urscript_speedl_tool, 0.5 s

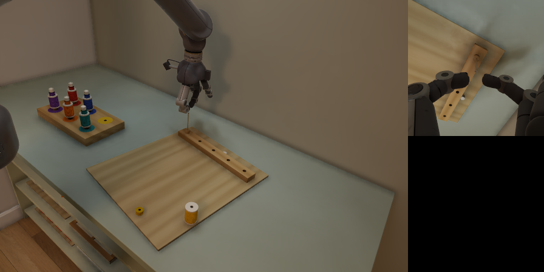R -13 474 926, -1 100 0, 39 1 92, 20, tips 0 -23 158, 30 122 160, 0 20 160, -30 125 157. Base. Camera 606, 5 53 84, 100 -8 0

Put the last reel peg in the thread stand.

speedl(in_tool([-0.001, 0.001, 0.142, -0.02, -0.03, 0.01]), a=5)
rq_move(237)
set_thumb([0.000, 0.010, 0.000])
set_index([0.000, 0.000, 0.000])
set_middle([0.000, -0.009, 0.000])
set_ring([0.000, 0.000, 0.000])
set_base([0.000, 0.000, 0.000])
